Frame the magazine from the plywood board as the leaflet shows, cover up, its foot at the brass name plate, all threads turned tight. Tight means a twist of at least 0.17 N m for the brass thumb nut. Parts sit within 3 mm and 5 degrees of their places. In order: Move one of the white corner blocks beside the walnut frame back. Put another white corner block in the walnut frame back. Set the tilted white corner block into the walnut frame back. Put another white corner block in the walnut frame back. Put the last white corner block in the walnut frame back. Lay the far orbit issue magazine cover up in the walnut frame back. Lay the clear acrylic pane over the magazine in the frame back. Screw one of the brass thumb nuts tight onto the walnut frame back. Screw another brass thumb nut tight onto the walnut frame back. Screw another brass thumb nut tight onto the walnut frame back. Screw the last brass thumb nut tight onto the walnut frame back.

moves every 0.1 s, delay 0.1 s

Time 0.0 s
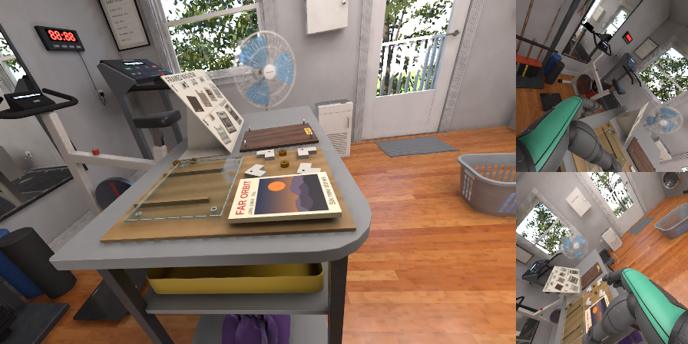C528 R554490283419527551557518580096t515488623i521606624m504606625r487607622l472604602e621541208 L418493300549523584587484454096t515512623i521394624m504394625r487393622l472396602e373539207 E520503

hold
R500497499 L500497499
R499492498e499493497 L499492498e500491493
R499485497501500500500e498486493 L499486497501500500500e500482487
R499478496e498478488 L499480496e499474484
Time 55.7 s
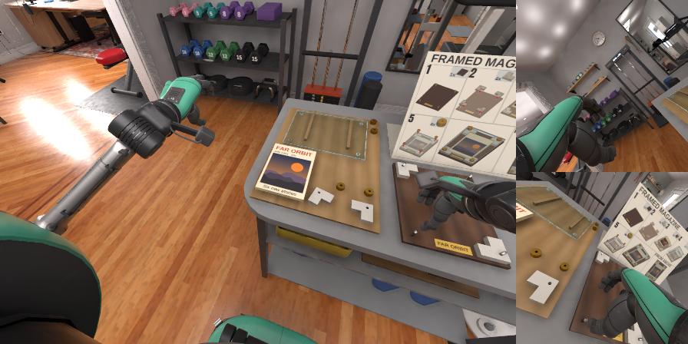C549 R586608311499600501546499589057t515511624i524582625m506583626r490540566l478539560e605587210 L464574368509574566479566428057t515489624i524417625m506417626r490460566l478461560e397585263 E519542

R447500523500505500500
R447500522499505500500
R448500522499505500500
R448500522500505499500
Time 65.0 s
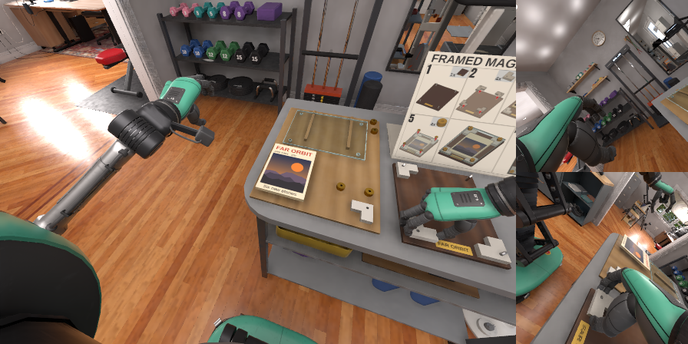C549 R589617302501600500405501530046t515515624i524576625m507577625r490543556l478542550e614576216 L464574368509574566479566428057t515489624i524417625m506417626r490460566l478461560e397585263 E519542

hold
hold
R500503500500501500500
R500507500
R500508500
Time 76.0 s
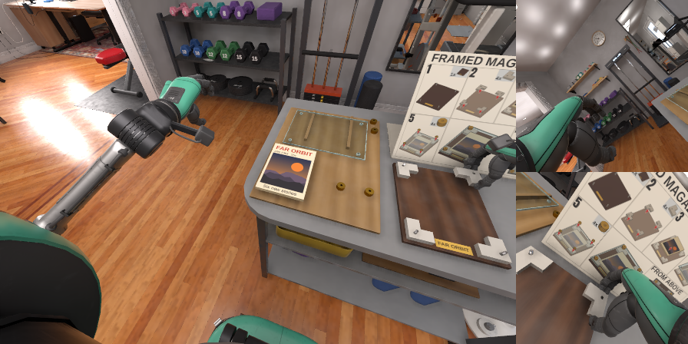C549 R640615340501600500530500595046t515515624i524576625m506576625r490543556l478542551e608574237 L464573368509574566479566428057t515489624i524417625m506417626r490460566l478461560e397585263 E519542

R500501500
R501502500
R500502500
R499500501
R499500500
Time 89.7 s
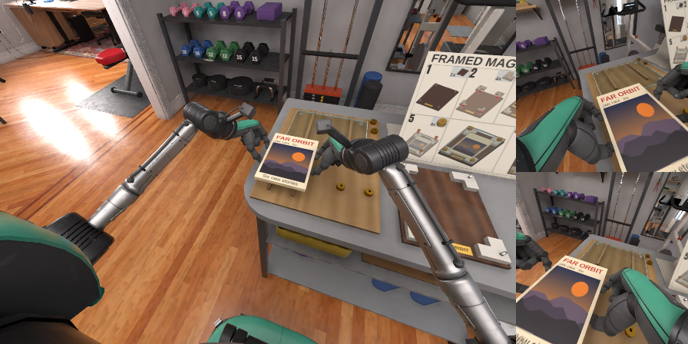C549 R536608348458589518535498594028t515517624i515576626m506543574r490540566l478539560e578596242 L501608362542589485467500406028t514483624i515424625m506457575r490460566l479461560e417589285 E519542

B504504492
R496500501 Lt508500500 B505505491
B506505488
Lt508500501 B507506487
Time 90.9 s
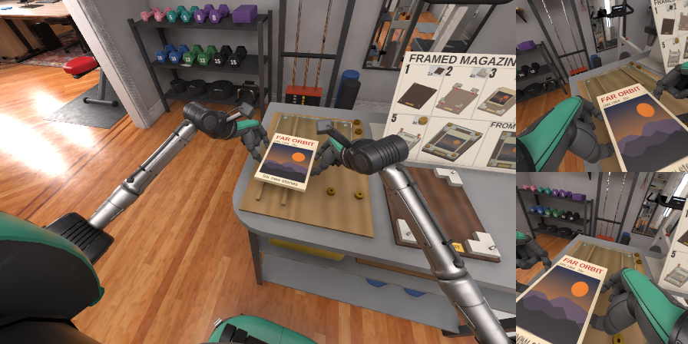C549 R536608348458589518535498594028t515517625i515576625m506543574r490540566l478539560e578596242 L501608362542590485467500406028t514483625i515424625m506457575r490460566l479461560e417589285 E519542

Lt509500500 B505505490
Lt509500499 B504504492
Rt508500500 B503503495
B502502496
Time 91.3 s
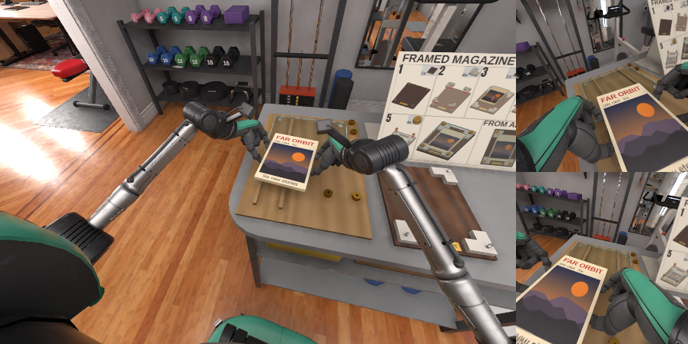C549 R536608348459589518535498594028t515517625i515576625m506543574r490540566l478539560e578596242 L501608362542590485467500406028t515483624i515424625m506457575r490460566l479461560e417589285 E519542

hold
Li500499500 B501500498
Rt507499500 B502502497
Ri501500499 Lt509500501 B503503494
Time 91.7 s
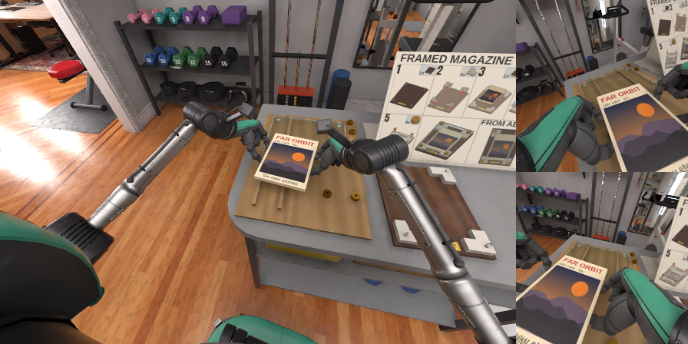C549 R536608348458589518535498594028t515517624i515576625m506543574r490540566l478539560e578596242 L501608362542590485467500406028t515483624i515424625m506457575r490460566l479461560e417589285 E519542

B504504492
B505505490
Ri501501501 B506506488
Rt502507499i500495500m500500499r500500499l501500499 B507506487
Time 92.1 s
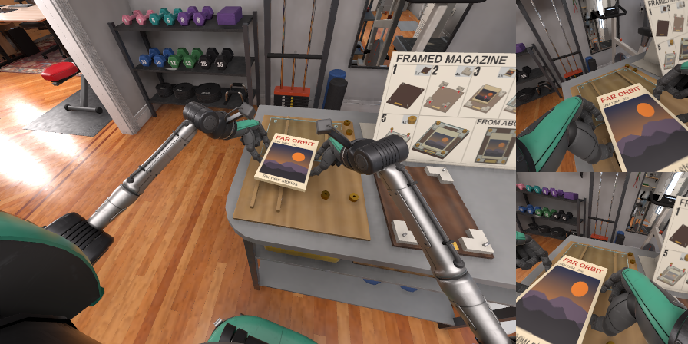C549 R536608348458589518535498594028t515517624i515576624m506543574r490540566l478539560e578596242 L501608362542590485466500406028t515483624i515424625m506457575r490460566l479461560e417589285 E519542

Rt501514498i501488499m500500497r500500497l501500497 Lt510499500 B508506486
Rt502517497i502483497 B508507485
Rt503509499i502489499m500500497r500500497l501500497 B508508485
Rt503500501i501497500m500500497r500500497 Lt506500500 B508508485
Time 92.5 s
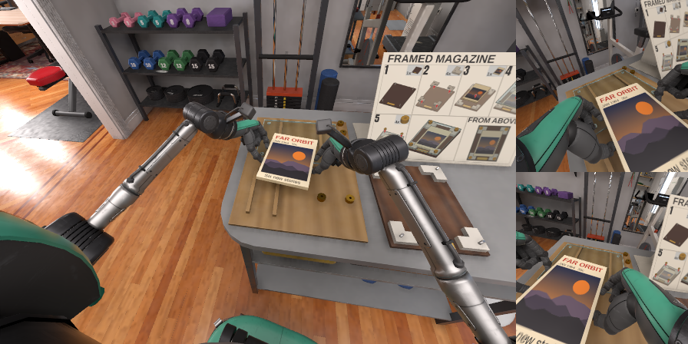C549 R536608348458589518535498594014t512527623i515569624m506543572r490540564l479539557e578596242 L501608362542590485467500406028t517483625i515423625m506457575r490460566l479461560e417589285 E519542

Rt502494502i500502501m500500497r500500497l500500498 B508507485
Rt503493501i500504500m500500497r500500497l500500498 Li501500500 B507506486
Rt503493501i500505501m500500497r500501498l500501498 Lt505500500 B506506488
Rt503493501i500506501m500501499l500501499 B505505489
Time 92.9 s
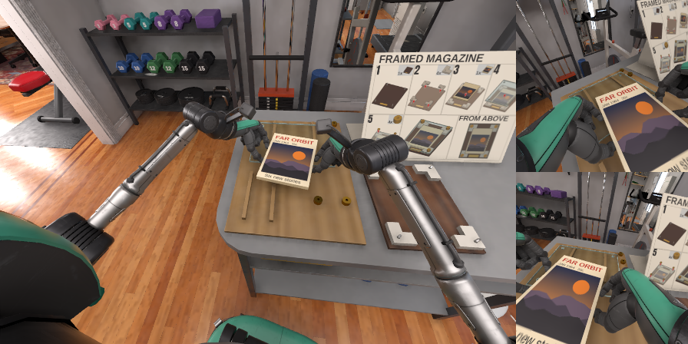C549 R536608348459589518536498593013t512528623i515567624m506543568r490540560l479539555e578596242 L501608362542589485467500406028t517483625i515424625m506457575r490460566l479461560e417589285 E519542

Rt503493501m500500501r499501501l500501501 Lt504500500 B505504491
Rm500500503r499500502l500500502 B504503493
Rt503494501i500504500m500500503r500500503l500499503 B503503496
Rm500500503 Lt504499500 B501502497
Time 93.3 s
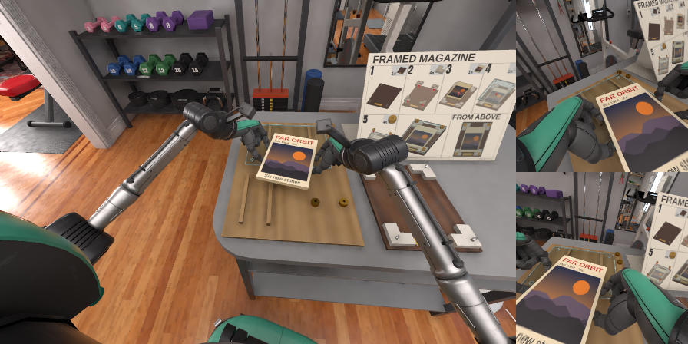C549 R536608348459589518535498593018t512524623i515571625m506544568r490541561l479540555e578596242 L501608362542589485467500406028t517483624i515424625m506457575r490460566l479461560e417589285 E519542

Rr500500502 B504504491
Ri501503501m500500502l500500501 Lt503500500 B512510478
B519516466
Rt504496501r500500501 Lt503500500 B519517465
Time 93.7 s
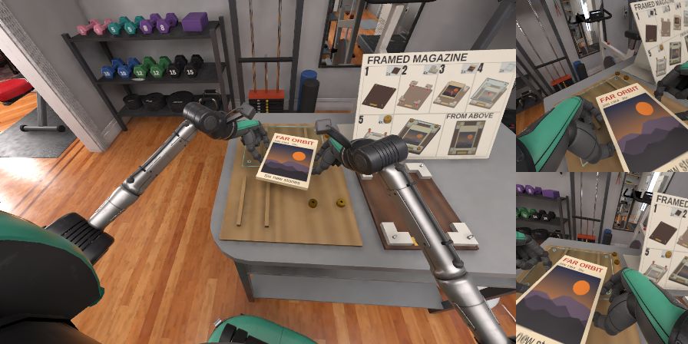C549 R536607349458589518535497593020t511523623i514572625m506543571r490541563l478539557e578596244 L501608363542590486467501406028t516483624i515423625m506457575r490460566l479461560e417589287 E519542

Rm500500501l501500501 L502502502 B512512476
Lt503500500
hold
Lt503500500
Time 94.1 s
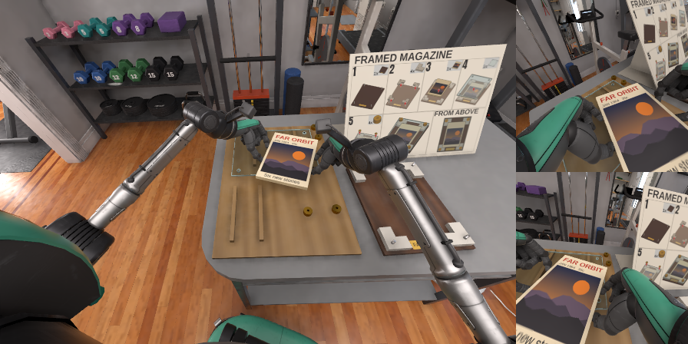C549 R536608348459589517535498593022t512522624i515573625m506543572r490541564l479539558e578596241 L501609362542589485467499406028t516482624i515423625m506457575r490460566l479461560e418589284 E519542

Li502501500
hold
hold
hold
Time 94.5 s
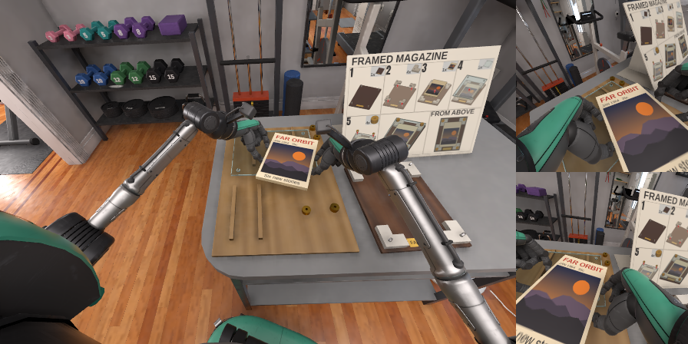C549 R536608348459589518536498593022t512521624i515573625m506543572r490541564l479539558e578596242 L501609362542589485467500406027t515482624i515423625m506457575r490460566l479461560e417589285 E519542

Li501502501
Lt502501501
hold
R499499501 L504500498i502502500
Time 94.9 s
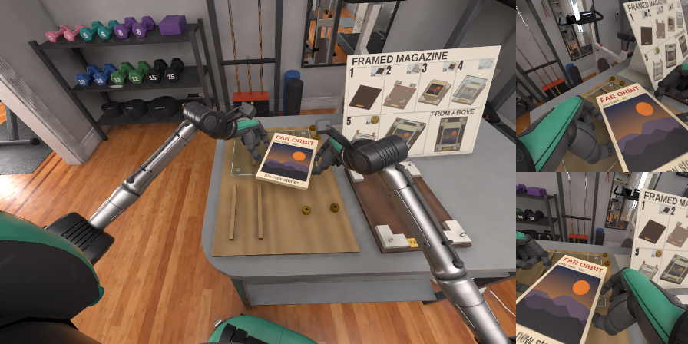C549 R536608348458589518536498593022t512521624i515573625m506543572r490541564l479539558e578596242 L501608362542589485467500406027t515482624i515423626m506457575r490460566l479461560e417589286 E519542

R506499498500498500500 L511499494500499499500t503501500
R516498495500497500500 L520499489500498499500
R526499492501495501500 L529500484500496500500
R532499491501494501500 L535499481500495500500
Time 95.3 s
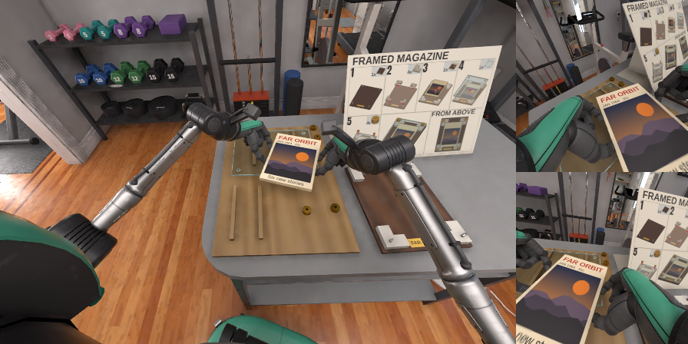C549 R539608347459590517534498594022t512521624i515573625m506543572r490541564l479539558e580596241 L504608361543589486469500405028t515483625i515424626m506457575r490460566l479461560e419590285 E519542

R536499490500493501500 L538499479500494499500
R537498490500493500500 L540499478500494499500
R538498489500493500500 L540499478500495499500i501501499
R538498489500494501500 L541499479500495499500t502500499
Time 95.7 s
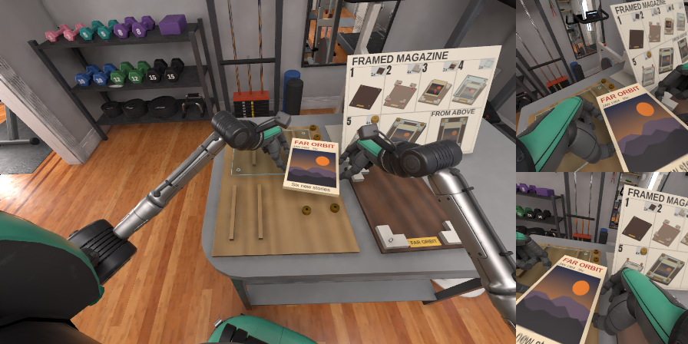C549 R554608343457589513526498597022t512521624i515573625m506543572r490541564l479539558e589594235 L518608354544589490478500403028t515483625i515424626m506457575r490460566l479461560e427594284 E519542

R538499489500494501500 L541499479499494499500
R538499490500493500500 L540499479499494499500
R537499490500493500500 L540499479500494500500t502500500
R537499489500493500500 L540499479500494500500t501495500i501504500m500500499r500500499e532503499
